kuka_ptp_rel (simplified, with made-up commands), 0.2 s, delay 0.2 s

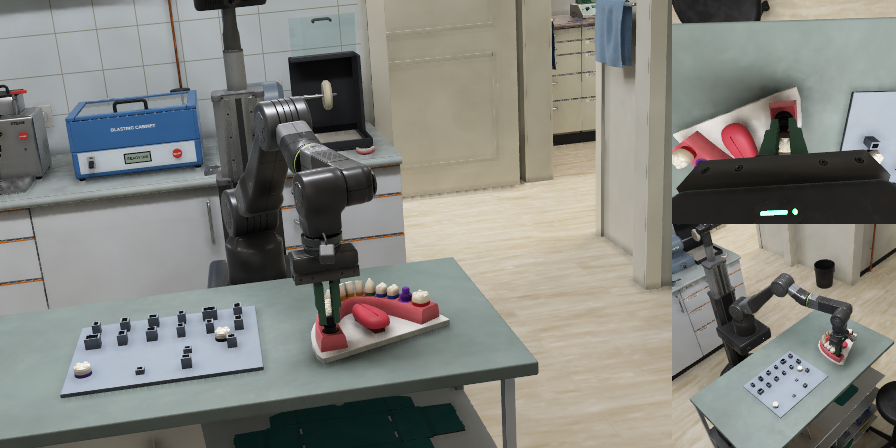R joints -16 59 31 0 90 10, 753 129 950, 0 0 -100, 10 -100 0, 13. Torso joints 377. Base. Camera 2191 44 1567, -95 7 -30, 10 99 -8

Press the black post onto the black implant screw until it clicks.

PTP_REL {A1 -0.02, A2 0.15, A3 0.24, A4 0.00, A5 -0.38, A6 0.02}
GRIP(0.0)
